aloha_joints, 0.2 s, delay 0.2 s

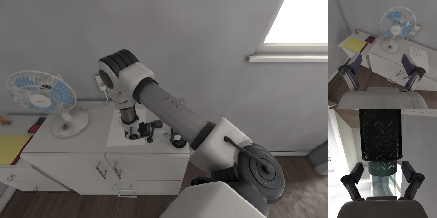R joints 108 -4 108 125 73 -1, 368 -404 138, -48 -83 -28, 86 -50 0, 92. L joints 159 17 127 140 -32 11, 608 228 414, 83 -38 -42, -38 -92 7, 96. Torso joints 774. Camera 113 -56 727, 49 -49 -73, -71 -71 0
[2.770, 0.292, 2.215, 2.447, -0.551, 0.195, 1.00, 1.886, -0.078, 1.880, 2.178, 1.271, -0.016, 0.96, 0.774]

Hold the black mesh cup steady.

[2.770, 0.292, 2.215, 2.448, -0.551, 0.194, 1.00, 1.760, -0.002, 1.826, 2.094, 1.458, 0.058, 0.88, 0.774]
